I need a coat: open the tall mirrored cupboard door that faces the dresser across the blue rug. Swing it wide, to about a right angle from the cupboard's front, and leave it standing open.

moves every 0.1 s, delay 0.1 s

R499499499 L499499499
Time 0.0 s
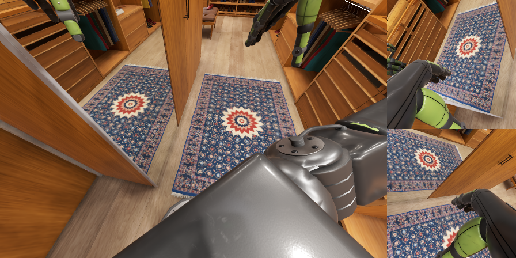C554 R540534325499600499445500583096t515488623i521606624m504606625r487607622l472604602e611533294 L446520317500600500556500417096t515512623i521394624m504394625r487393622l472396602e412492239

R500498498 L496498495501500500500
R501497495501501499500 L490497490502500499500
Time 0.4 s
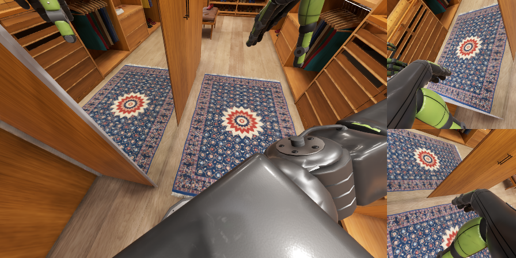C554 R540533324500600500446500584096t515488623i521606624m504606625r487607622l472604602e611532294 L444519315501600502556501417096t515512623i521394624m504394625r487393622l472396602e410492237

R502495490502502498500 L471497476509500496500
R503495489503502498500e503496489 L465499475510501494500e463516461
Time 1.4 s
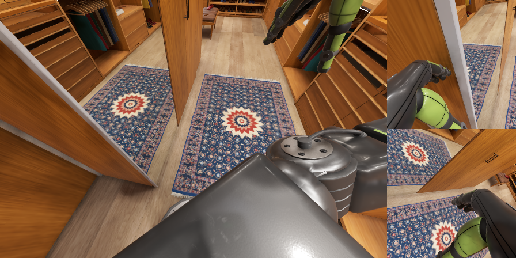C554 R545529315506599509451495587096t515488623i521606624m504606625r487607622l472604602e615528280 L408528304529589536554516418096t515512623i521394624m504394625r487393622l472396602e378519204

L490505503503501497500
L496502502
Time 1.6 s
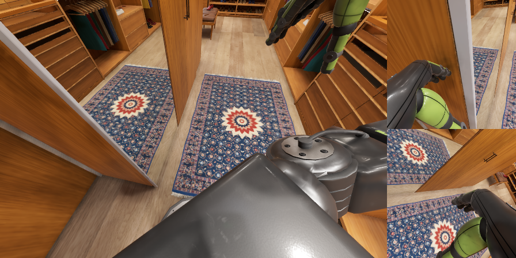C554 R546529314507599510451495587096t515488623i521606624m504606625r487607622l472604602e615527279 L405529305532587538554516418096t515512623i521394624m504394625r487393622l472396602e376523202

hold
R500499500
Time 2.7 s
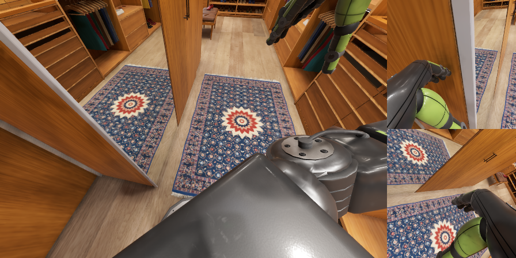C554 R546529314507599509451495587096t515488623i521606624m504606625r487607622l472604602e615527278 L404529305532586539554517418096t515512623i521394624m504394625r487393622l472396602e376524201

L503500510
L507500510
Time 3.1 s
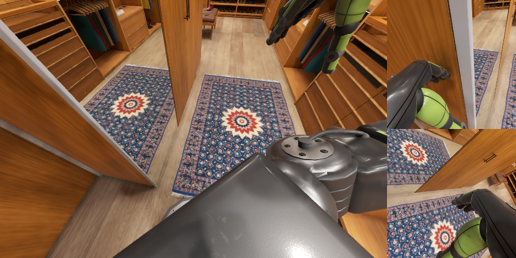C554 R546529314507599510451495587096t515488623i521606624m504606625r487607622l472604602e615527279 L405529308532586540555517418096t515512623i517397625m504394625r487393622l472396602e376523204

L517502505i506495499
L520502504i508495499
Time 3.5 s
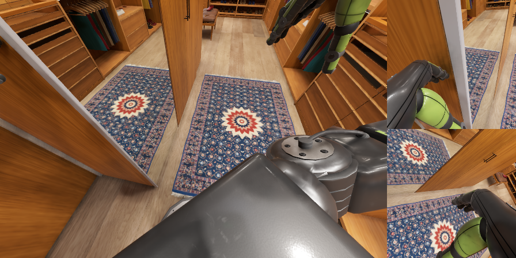C554 R546529314507599510451495587096t515488623i521606624m504606625r487607622l472604602e616527279 L410529308531586540556517419096t515512623i514397624m503394625r487393622l472396602e377521206

L522500504i512494498
L524501505499505500500i512494499
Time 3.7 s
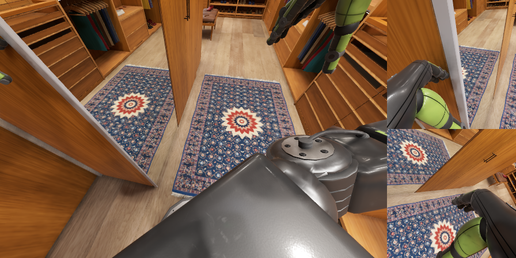C554 R546529314507599510451495587096t515488623i521606624m504606625r487607622l472604602e616527280 L413529307531586540557517419096t515512623i515396624m503393625r487393622l472396602e378520207

L527500506499506501500i513496499
L527499505499507501500i509502501
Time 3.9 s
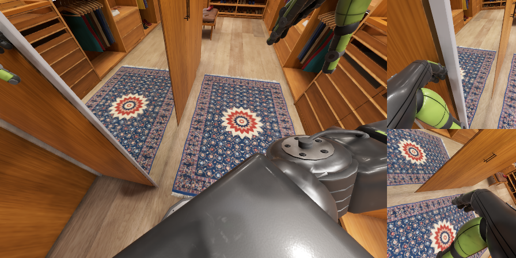C554 R546529314507599509451495587096t515488623i521606624m504606625r487607622l472604602e616527279 L417529307532586539556516419096t515512623i520389622m504393625r487393622l472396602e379519208

L526499504499507501500i505504502e505491510
L526499504499507501500i503504502
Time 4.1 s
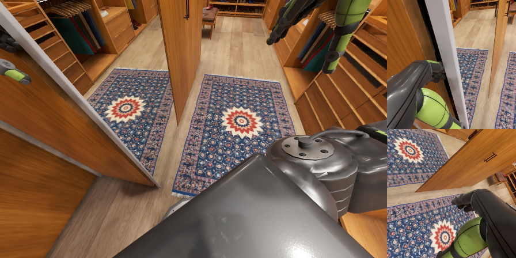C554 R546529314507599509451495587096t515488623i521606624m504606625r487607622l472604602e615527278 L422529308533587537553516417096t515512623i526389622m504394625r487393622l472396602e379518209

L525499504499506501500i497503501
L525499503499506501500i493502501
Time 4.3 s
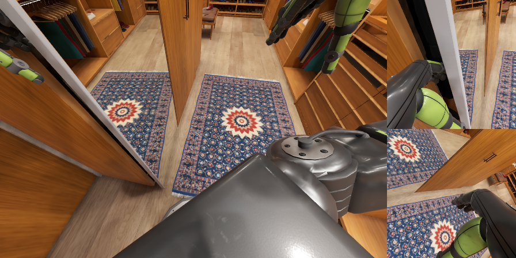C554 R546529314507599509451495587096t515488623i521606624m504606625r487607622l472604602e615527278 L427529309534587535549516414096t515512623i529392623m504394625r487393622l472396602e380516212

L526499501499507501500
R500499500 L528499499499508501500i496501500
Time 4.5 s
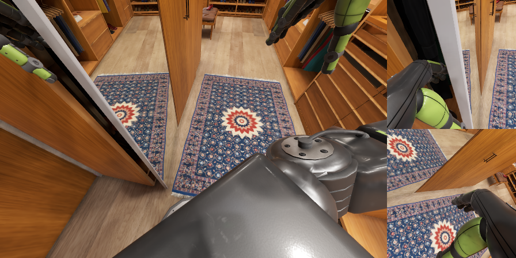C554 R546529314507599509451495587096t515488623i521606624m504606625r487607622l472604602e615527278 L433529310534588533545515412096t515512623i525394624m504394625r487393622l472396602e381514215

L528500498499508501500
L528499498499507501500i499500500
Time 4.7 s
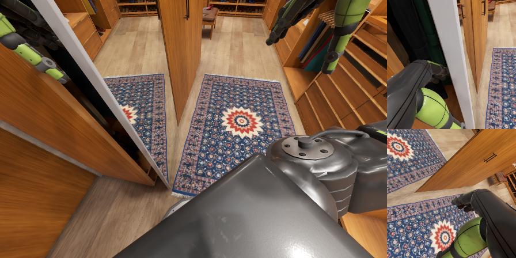C554 R546529314507599509451495587096t515488623i521606624m504606625r487607622l472604602e615527278 L439529309535589530539515409096t515512623i522394624m504394625r487393622l472396602e382513218

L528499499499507501500e510490511
L528499499499507501500
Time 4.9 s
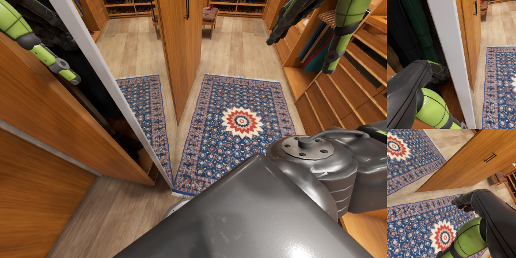C554 R546529314507599509451495587096t515488623i521606624m504606625r487607622l472604602e615527278 L446529309536589527534515407096t515512623i521394624m504394625r487393622l472396602e384511221

L527499500499507501500
L527499501499507501500
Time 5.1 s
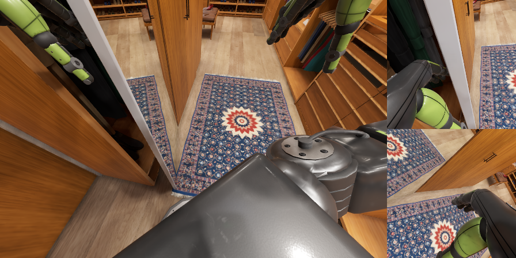C554 R546529314507599509451495587096t515488623i521606624m504606625r487607622l472604602e615527278 L452529309537590525529514405096t515512623i521394624m504394625r487393622l472396602e386508223

L527499502499506501500
L528499502500506500500
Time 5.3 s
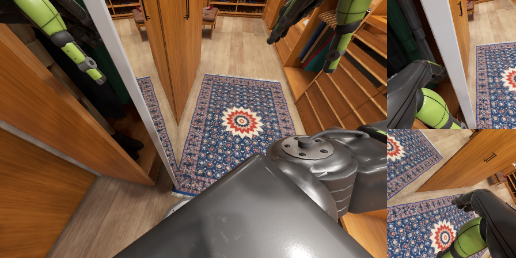C554 R546529314507599509451495587096t515488623i521606624m504606625r487607622l472604602e615527278 L458529309537590522524514404096t515512623i520394624m504394625r487393622l472396602e388507227

L529499503500507501500i501500500
L528499504499507501500
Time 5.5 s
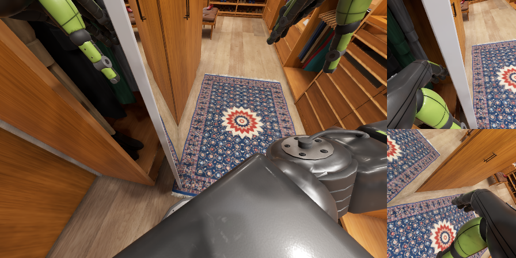C554 R546529314507599509451495587096t515488623i521606624m504606625r487607622l472604602e615527278 L464529309537591520520513403096t515512623i520394624m504394625r487393622l472396602e391505230

L527499504499507501500i502501500e515492516
R498499499 L527499504499507501500i501500500
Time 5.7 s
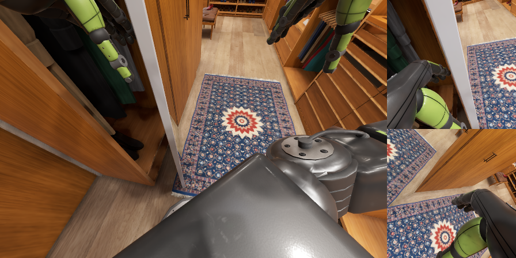C554 R546529314507599509451495587096t515488623i521606624m504606625r487607622l472604602e615527278 L471529310537591518515513402096t515512623i521394624m504394625r487393622l472396602e394504234

L527499505500506501500
L527499506500506501500
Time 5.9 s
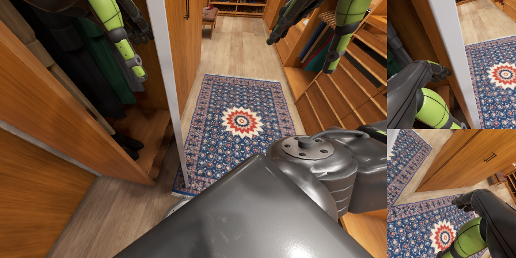C554 R546529314507599509451495587096t515488623i521606624m504606625r487607622l472604602e615527278 L477529311537592515509512401096t515512623i522395624m504394625r487393622l472396602e398503238

L526499507500507501500
L526499508499507501500
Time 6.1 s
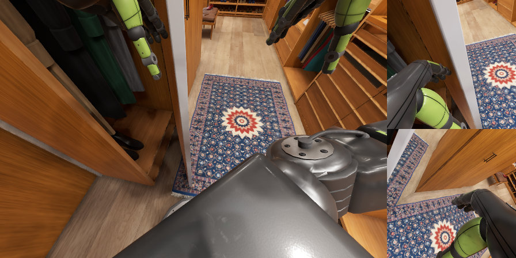C554 R546529314507599509451495587096t515488623i521606624m504606625r487607622l472604602e615527278 L483529313537592513505512401096t515512623i522394624m504394625r487393622l472396602e402502242

L527499509499506501500
L527499509500506500500e522497517
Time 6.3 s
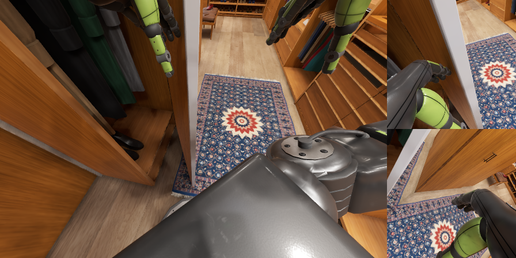C554 R546529314507599509451495587096t515488623i521606624m504606625r487607622l472604602e615527278 L489529314537593510499511401096t515512623i521394624m504394625r487393622l472396602e406502246

L525500509500506500500
L515500505
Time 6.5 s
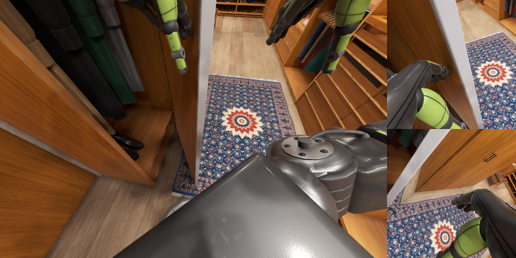C554 R546529314507599509451495587096t515488623i521606624m504606625r487607622l472604602e615527278 L495529316537593508495511401096t515512623i521394624m504394625r487393622l472396602e410501250

L504499501500501500500
R498499499
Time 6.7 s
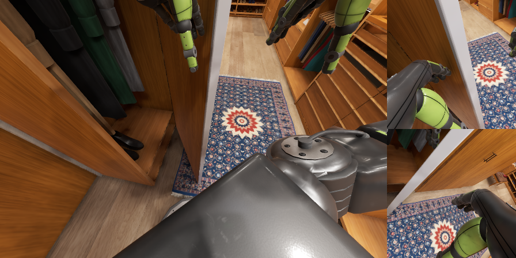C554 R546529314507599509451495587096t515488623i521606624m504606625r487607622l472604602e614527278 L499529318536593507491510401096t515512623i521394624m504394625r487393622l472396602e413501252

hold
hold
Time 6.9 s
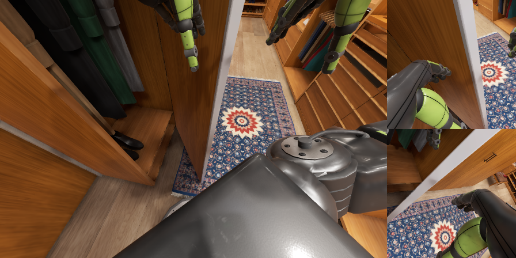C554 R546529313507599509451495587096t515488623i521606624m504606625r487607622l472604602e614526277 L499529318536593507491511401096t515512623i521394624m504394625r487393622l472396602e413501252

hold
hold
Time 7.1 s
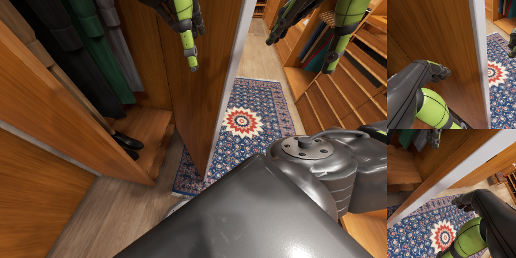C554 R546529314507599509451495587096t515488623i521606624m504606625r487607622l472604602e615527278 L499529318536593507491511401096t515512623i521394624m504394625r487393622l472396602e413501252

L498499500
hold
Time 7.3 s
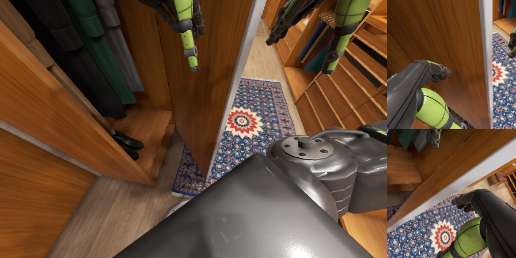C554 R546529314507599509451495587096t515488623i521606624m504606625r487607622l472604602e615527278 L499529318536593507491511401096t515512623i521394624m504394625r487393622l472396602e413501252

hold
hold
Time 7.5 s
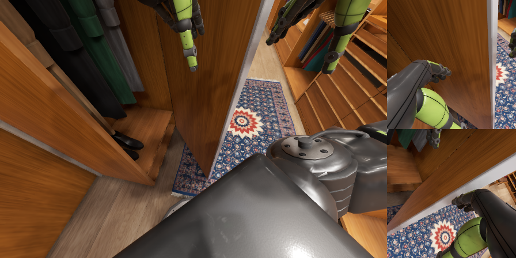C554 R546529314507599509451495587096t515488623i521606624m504606625r487607622l472604602e614527278 L499529318536593507491511401096t515512623i521394624m504394625r487393622l472396602e413501252

hold
hold
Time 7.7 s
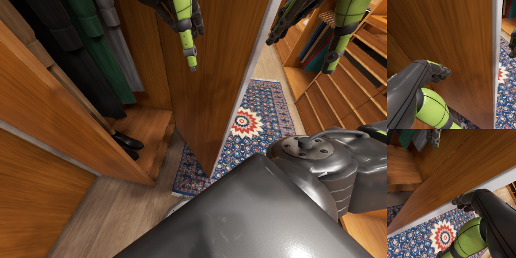C554 R546529314507599509451495587096t515488623i521606624m504606625r487607622l472604602e615527278 L499528318536593507491511401096t515512623i521394624m504394625r487393622l472396602e413501252

L492499492500499501500
L483499484501497502500
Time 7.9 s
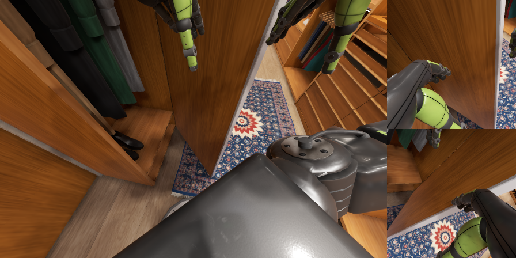C554 R546529314507599509451495587096t515488623i521606624m504606625r487607622l472604602e615527278 L499529318536593507491511401096t515512623i521394624m504394625r487393622l472396602e413501252

L474499477501495503500
L468499474500495503500e480495473
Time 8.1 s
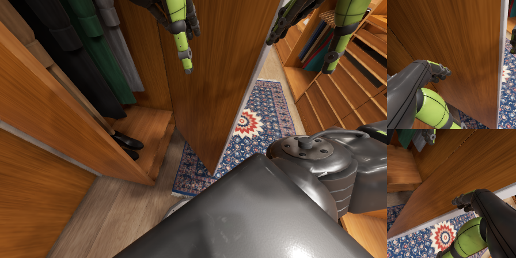C554 R546529314507599509451495587096t515488623i521606624m504606625r487607622l472604602e614527277 L495528315535593508493511401096t515512623i521394624m504394625r487393622l472396602e410500249

L462498474500494504500
L457499476499494504500
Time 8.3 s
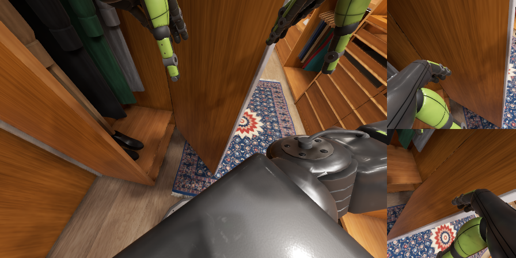C554 R546529314507599509451495587096t515488623i521606624m504606625r487607622l472604602e615526278 L489528309532594510497511401096t515512623i521394624m504394625r487393622l472396602e405499243

L454499479499495504500
L452500482499495504500
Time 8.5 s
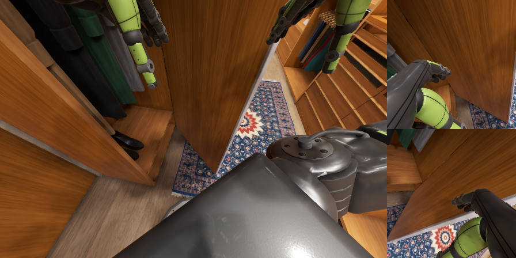C554 R546529314507599509451495587096t515488623i521606624m504606625r487607622l472604602e615527278 L480528304529595511502511401096t515512623i521394624m504394625r487393622l472396602e400500237

L451500484499495504500e476510469
L451499485499495503500e478511468
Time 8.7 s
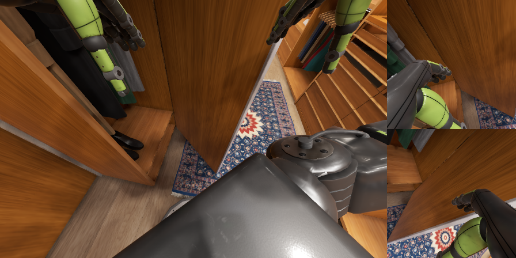C554 R546529314507599509451495587096t515488623i521606624m504606625r487607622l472604602e615527278 L469528300526596512505511401096t515512623i521394624m504394625r487393622l472396602e394502230

L451499486499495503500e479514471
L452500489499496503500e481516474
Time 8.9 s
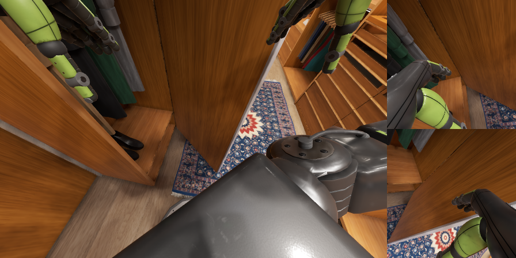C554 R546529314507599509451495587096t515488623i521606624m504606625r487607622l472604602e615527278 L459528297524596513509511401096t515512623i521394624m504394625r487393622l472396602e389505223

L456500492499497503500e485515477
L461500493499497503500
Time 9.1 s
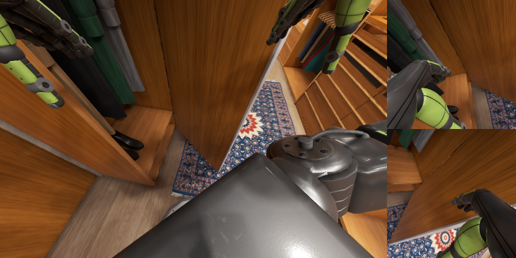C554 R546529314507599509451495587096t515488623i521606624m504606625r487607622l472604602e615527278 L449529295521597513512511401096t515512623i521394624m504394625r487393622l472396602e385509218

L469499495500497502500
L477499497500498501500
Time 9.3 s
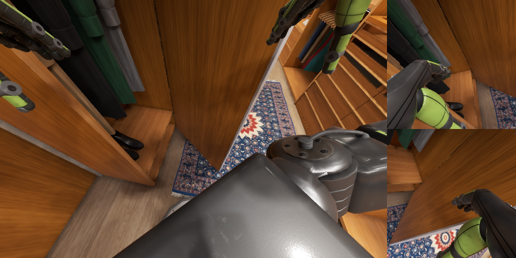C554 R546529314507599509451495587096t515488623i521606624m504606625r487607622l472604602e615527278 L440529293519597513514510401096t515512623i521394624m504394625r487393622l472396602e382511213

L487499498
hold
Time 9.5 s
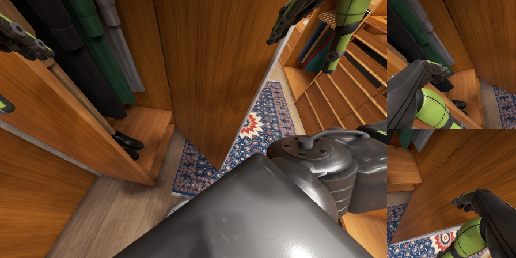C554 R546529314507599509451495587096t515488623i521606624m504606625r487607622l472604602e615527278 L435529292518597513515510402096t515512623i521394624m504394625r487393622l472396602e381514211

L499500500
hold
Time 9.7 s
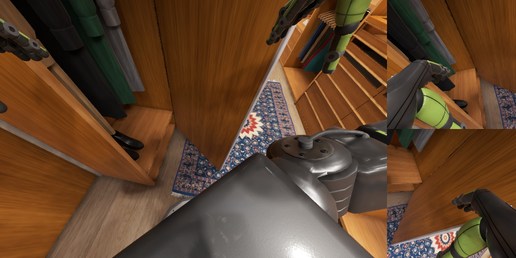C554 R546529314507599509451495587096t515488623i521606624m504606625r487607622l472604602e615527278 L434528292518597513515510402096t515512623i521394624m504394625r487393622l472396602e380514210

R499500502
R500502511501501499500
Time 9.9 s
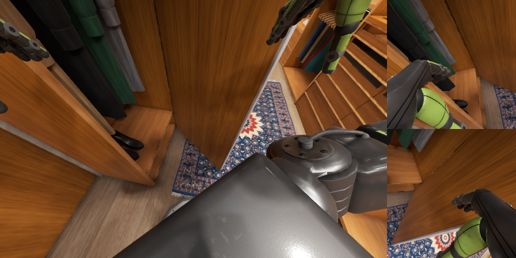C554 R546529314507599509451495587096t515488623i521606624m504606625r487607622l472604602e615527278 L434529292518598513515510402096t515512623i521394624m504394625r487393622l472396602e380514210

R500505522502501499500
R498510532502501499500
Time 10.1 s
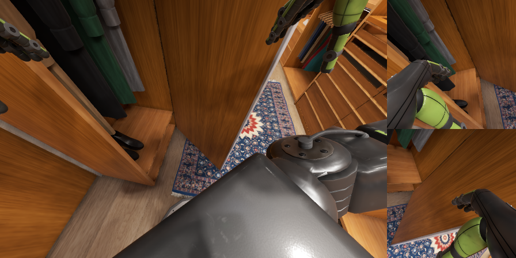C554 R546529316507599510452495587096t515488623i521606624m504606625r487607622l472604602e615527279 L434529292518598513515510402096t515512623i521394624m504394625r487393622l472396602e380514210

R497514540502500498500
R496515544502500498500
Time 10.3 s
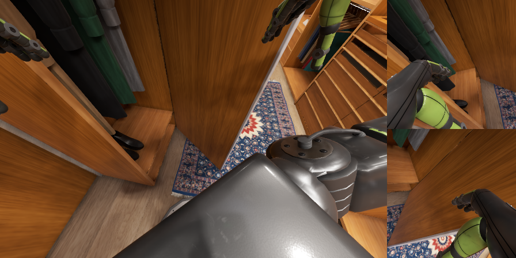C554 R546532322508599511452494588096t515488623i521606624m504606625r487607622l472604602e615529283 L434529292518598513515510402096t515512623i521394624m504394625r487393622l472396602e380514210

R496515544502501499500
R497514540502501499500
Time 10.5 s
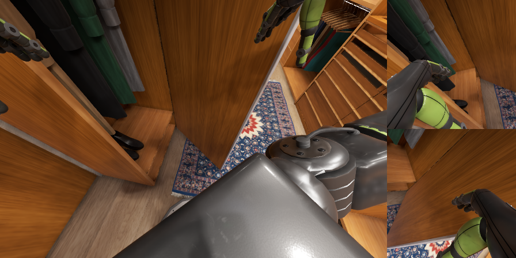C554 R546535332510599512452494588096t515488623i521606624m504606625r487607622l472604602e614530288 L434529292518598513515510402096t515512623i521394624m504394625r487393622l472396602e380514210

R500511533503501499500
R504507524503501499500
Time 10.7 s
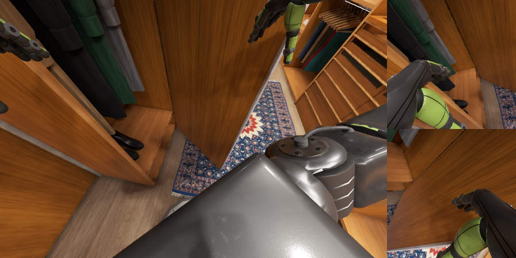C554 R545539341511599513453494588096t515488623i521606624m504606625r487607622l472604602e613532292 L434529292518598513515510402096t515512623i521394624m504394625r487393622l472396602e380514210

R506503516
R509500511502501500500
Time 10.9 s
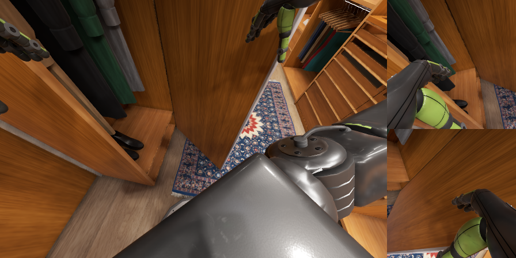C554 R546541347511598514453493588096t515488623i521606624m504606625r487607622l472604602e612534294 L434529292518598513515510402096t515512623i521394624m504394625r487393622l472396602e380514210

R510500508502502500500
R511500507503502500500
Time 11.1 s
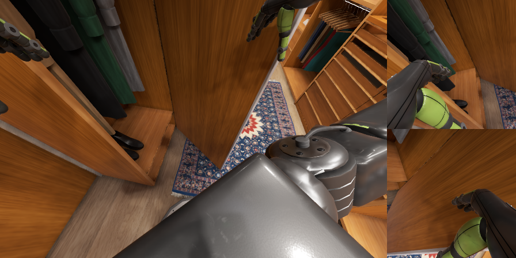C554 R548541349512598515454492588096t515488623i521606624m504606625r487607622l472604602e613536294 L434529292518598513515510402096t515512623i521394624m504394625r487393622l472396602e380514210

R511500506502502500500
R511499507502502500500
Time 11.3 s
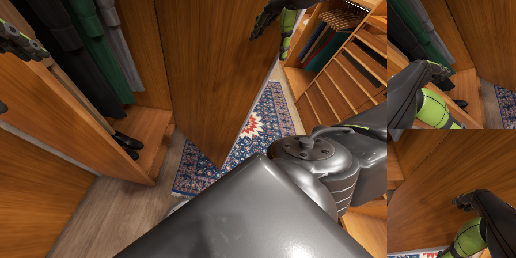C554 R551542351512598517455490589096t515488623i521606624m504606625r487607622l472604602e613537293 L434529292518598513515510402096t515512623i521394624m504394625r487393622l472396602e380514210

R511500508502502500500
R512500509503503500500
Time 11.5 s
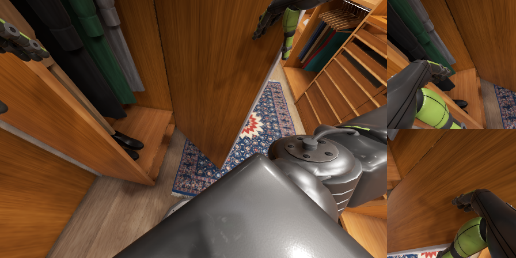C554 R553542353512598518456489589096t515488623i521606624m504606625r487607622l472604602e614538291 L434529292518598513515510402096t515512623i521394624m504394625r487393622l472396602e380514210

R515500512503504501500
R517500514503504501500l496500500
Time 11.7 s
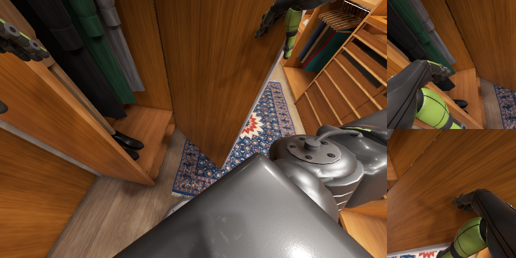C554 R556542355512597520458487590096t515488623i521606624m504606625r488607622l475604602e615538290 L434529292518598513515510402096t515512623i521394624m504394625r487393622l472396602e381514210

R519501516503504501500
R520501517503504501500l497501500
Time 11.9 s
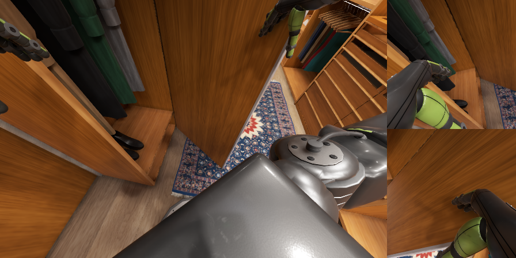C554 R559542358512597522460485590096t515488623i521606624m504606625r488607622l473604602e616538287 L434529292518598513515510402096t515512623i521394624m504394625r487393622l472396602e381514210

R520501519504504501500l497501500
R520500520504504501500
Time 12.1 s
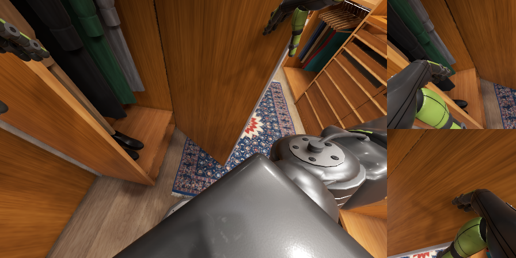C554 R564543362512597523463482591096t515488623i521606624m504606625r488607622l472604602e616538285 L434529292518598513515510402096t515512623i521394624m504394625r487393622l472396602e380514210

R520500522504505501500l500499500
R519501523505505500500
